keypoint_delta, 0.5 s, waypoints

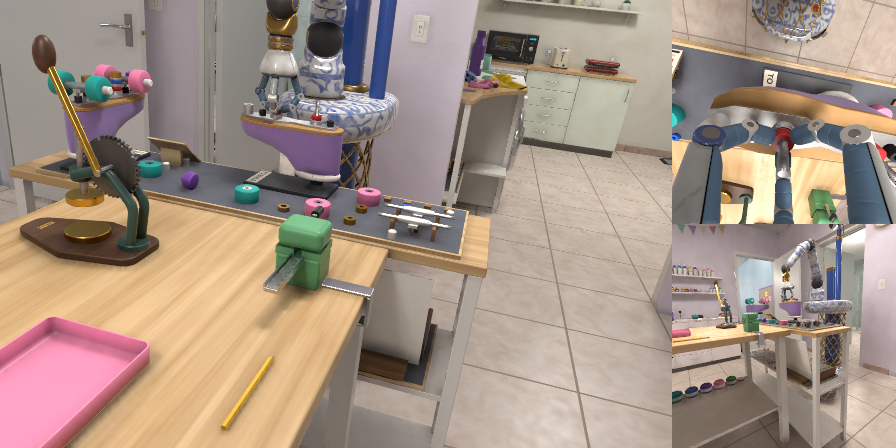R -120 274 1313, 0 100 -2, 81 -1 -59, 19, tips 0 -18 132, 15 8 132, -15 8 132. Base. Camera 1246, 4 39 92, 100 -10 0

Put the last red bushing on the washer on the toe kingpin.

R500500500494501505506500495t500496500i503502500m497502500 B500500500
